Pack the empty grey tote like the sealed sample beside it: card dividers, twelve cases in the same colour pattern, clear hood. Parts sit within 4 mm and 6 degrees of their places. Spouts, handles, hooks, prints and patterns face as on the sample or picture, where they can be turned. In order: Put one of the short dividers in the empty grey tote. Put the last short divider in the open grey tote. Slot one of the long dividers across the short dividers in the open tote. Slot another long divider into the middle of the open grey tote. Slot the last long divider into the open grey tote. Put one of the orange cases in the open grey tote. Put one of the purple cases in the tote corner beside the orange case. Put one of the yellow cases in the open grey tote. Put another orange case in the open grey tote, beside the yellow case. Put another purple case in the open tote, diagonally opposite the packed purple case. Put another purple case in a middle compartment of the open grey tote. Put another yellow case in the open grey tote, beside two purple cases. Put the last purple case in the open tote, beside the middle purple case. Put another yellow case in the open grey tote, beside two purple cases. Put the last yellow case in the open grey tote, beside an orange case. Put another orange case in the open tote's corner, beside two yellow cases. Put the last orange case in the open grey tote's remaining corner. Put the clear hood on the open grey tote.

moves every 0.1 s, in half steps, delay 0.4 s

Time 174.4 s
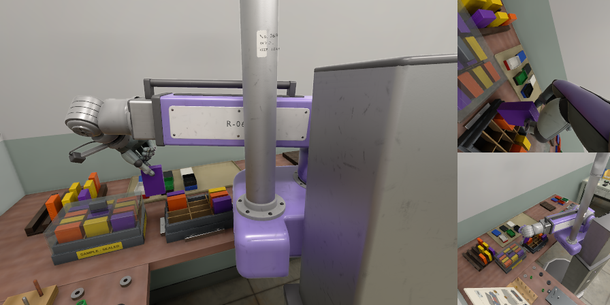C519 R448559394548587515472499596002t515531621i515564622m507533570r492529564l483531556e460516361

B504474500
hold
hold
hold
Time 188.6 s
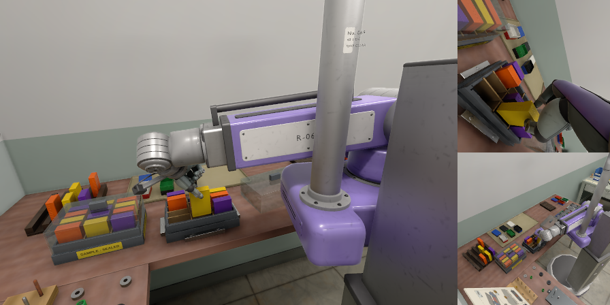C519 R475577387546586519474492596002t515531622i516563622m507533570r492528565l484531556e487531354

R501532504t501512496i501490498
R501524504498500500500t501509497i501491498r500500499
R502516502t500503499i500498499m500500499l501500500
R502508502t500499500i500501500m500500499r500499500l501500500
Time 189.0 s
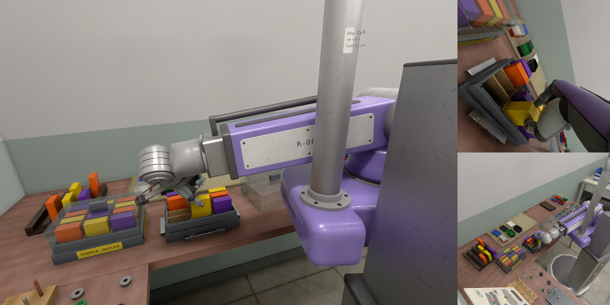C519 R475585387547586519474492596002t516531622i516564623m507533570r492529565l483531556e487538354

R502502500i500502500l501500500
R503500496l500500501
R505500493t501499500i500502500l499500500
R506498491t501497500i500503500l499500500
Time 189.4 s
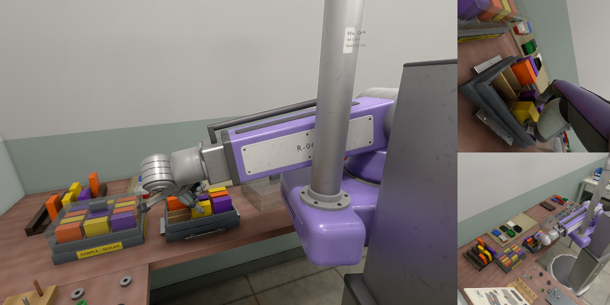C519 R475589388547586519474493596004t515530622i515565623m507533570r492528565l483531556e487541355

R505498493t500495500i500506500m500500504r500500503l500500504
Ri499506500m500501506r499501506l500501506
Rt499497500m500502511l500501509
Ri499500500m500502507r499503506l500499507
